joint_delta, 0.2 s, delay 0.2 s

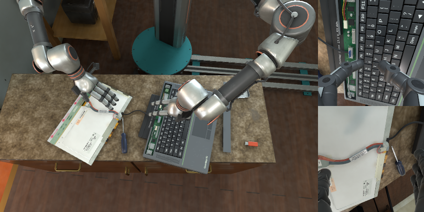R joints 83 8 -105 56 -71 50 120, 659 76 734, 12 43 -89, -19 89 41, 126, tips 0 -76 145, 23 74 147, 0 74 146, -23 74 146. L joints 94 60 -118 86 -77 59 125, 564 374 729, 7 -18 -98, -26 95 -19, 21, tips 0 20 145, 23 -94 136, 0 -19 146, -23 -92 137. Torso joints 558. Base. Camera 840 472 1568, -32 -19 -93, -50 87 -1

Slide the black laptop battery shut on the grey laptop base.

R504446486536468400534500t500500500i500500500m500500500r500500500 L482658512511600492305508t500504500i500492494m500496501r500490493 T501 B500500500
